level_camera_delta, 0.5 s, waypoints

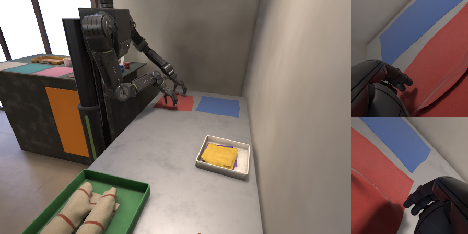R -17 538 1191, 5 100 -1, 98 -5 -19, 44, tips 12 10 104, 19 67 107, 3 66 106, -11 66 102, -24 67 93. L 45 551 1416, 4 100 -1, -97 5 25, 69, tips 12 1 105, 19 -80 107, 3 -80 107, -13 -82 104, -25 -78 91. Base. Camera 1383, 1 48 88, 100 -3 0

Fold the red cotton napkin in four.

R503496509500500500505t500498500i499503499m500504500r501504499l501505499 L499519499500500500512t500507498i499493498m501493499r502495499l500493497 B500500500
